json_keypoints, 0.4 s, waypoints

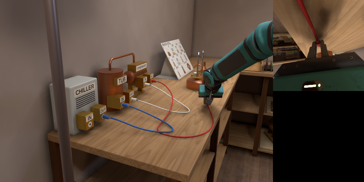R 159 -715 26, -4 -64 -77, 100 -6 -1, 14. Camera 441 474 443, 7 -95 -29, -100 -7 -1
{"arm": {"points": [163.9, -638.4, 118.6, 141.7, -714.1, 26.6, 176.0, -716.1, 26.3]}}

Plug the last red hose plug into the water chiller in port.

{"arm": {"points": [249.6, -547.5, 190.5, 259.3, -623.9, 97.9, 279.0, -618.6, 97.9]}}
